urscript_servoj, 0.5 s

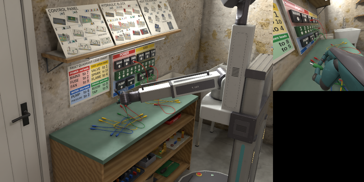R joints -35 77 188 -62 -84 158, 725 232 130, 72 -16 -67, -13 -99 10, 0, tips 19 35 105, 19 58 104, 7 33 72, -8 29 66, -17 31 58. Torso joints 688. Base. Camera -435 1900 1027, 48 -79 -37, -85 -53 2
servoj([-0.6089, 1.3523, 0.188, -1.0836, -1.4724, 2.7569])
rq_move(255)
set_thumb([0.019, 0.035, 0.105])
set_index([0.019, 0.058, 0.104])
set_middle([0.007, 0.033, 0.072])
set_ring([-0.008, 0.029, 0.066])
set_little([-0.017, 0.031, 0.058])
set_torso([0.688])
set_base([0.000, 0.000, 0.0000])

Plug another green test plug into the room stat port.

servoj([-0.6785, 1.4137, 0.145, -1.3304, -1.5720, 2.8717])
set_thumb([0.019, 0.040, 0.101])
set_index([0.020, 0.051, 0.100])
set_middle([0.007, 0.032, 0.071])
set_ring([-0.008, 0.029, 0.064])
set_little([-0.016, 0.031, 0.058])
set_base([0.000, 0.000, 0.0003])
